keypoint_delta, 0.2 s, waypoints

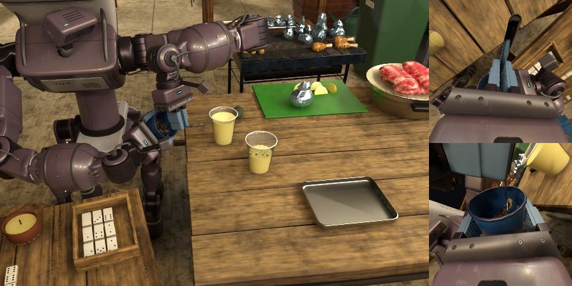R -159 568 898, 49 -12 86, 56 80 -20, 77. L -97 532 853, 19 95 -24, -61 -8 -79, 8. Camera 684, -1 57 82, 100 1 0

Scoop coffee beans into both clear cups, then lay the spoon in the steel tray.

R500500500506507498495491502 L518503486472509529462508517
